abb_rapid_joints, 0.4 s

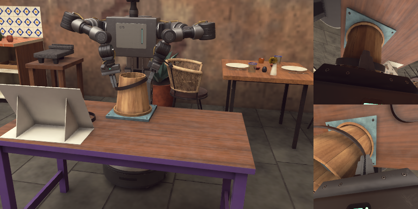R joints 102 9 -112 100 -56 9 -5, 490 -14 913, -2 21 -98, 13 -97 -21, 3. L joints 97 46 -100 121 -62 5 83, 465 193 946, 5 -37 -93, 99 12 0, 0. Torso joints 721. Base. Camera 2126 506 1380, -93 -15 -33, -16 99 2
T_ROB_R: MoveAbsJ [101.8,8.8,-111.8,99.8,-56.3,9.2,-5.2], vmax, fine, tool0;
T_ROB_R: g_MoveTo 2.8;
T_ROB_L: MoveAbsJ [97.2,46.0,-99.9,121.0,-61.6,4.7,83.1], vmax, fine, tool0;
T_ROB_L: g_MoveTo 0.0;
Set_torso [720.8];
Set_base [0.0,0.0,0.0];

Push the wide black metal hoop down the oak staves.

T_ROB_R: MoveAbsJ [101.8,9.3,-111.6,100.2,-56.0,9.2,-5.3], vmax, fine, tool0;
T_ROB_R: g_MoveTo 17.8;
T_ROB_L: MoveAbsJ [97.2,45.8,-99.8,121.1,-61.6,4.4,83.3], vmax, fine, tool0;
T_ROB_L: g_MoveTo 0.1;
Set_base [-0.2,0.0,0.0];
